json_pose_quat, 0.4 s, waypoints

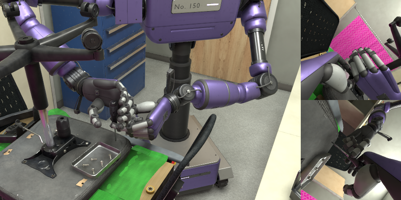R 657 -541 904, 98 -21 0, 21 98 0, 56, tips 26 41 218, 37 123 220, 7 123 220, -22 124 213, -49 128 191. L 558 -498 838, -23 -97 -10, -96 21 16, 1, tips 21 -68 215, 30 -111 217, 11 -79 109, -17 -75 98, -38 -73 89. Camera 1647 -705 1605, -81 26 -52, 29 96 2
{"right": {"position": [0.657, -0.541, 0.904], "rotation": [0.703, 0.075, 0.703, -0.075], "gripper": 0.056, "thumb": [0.026, 0.041, 0.218], "index": [0.037, 0.123, 0.220], "middle": [0.007, 0.123, 0.220], "ring": [-0.022, 0.124, 0.213], "little": [-0.049, 0.128, 0.191]}, "left": {"position": [0.558, -0.498, 0.838], "rotation": [0.558, 0.505, -0.543, 0.374], "gripper": 0.001, "thumb": [0.021, -0.068, 0.215], "index": [0.030, -0.111, 0.217], "middle": [0.011, -0.079, 0.109], "ring": [-0.017, -0.075, 0.098], "little": [-0.038, -0.073, 0.089]}}

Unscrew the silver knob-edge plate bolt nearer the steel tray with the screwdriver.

{"right": {"position": [0.658, -0.540, 0.904], "rotation": [0.702, 0.076, 0.704, -0.074], "gripper": 0.060, "thumb": [0.087, 0.076, 0.209], "index": [0.040, 0.170, 0.218], "middle": [0.007, 0.151, 0.226], "ring": [-0.023, 0.141, 0.216], "little": [-0.050, 0.132, 0.191]}, "left": {"position": [0.559, -0.498, 0.835], "rotation": [0.553, 0.508, -0.544, 0.374], "gripper": 0.000, "thumb": [0.023, -0.089, 0.207], "index": [0.032, -0.094, 0.212], "middle": [0.011, -0.079, 0.110]}}
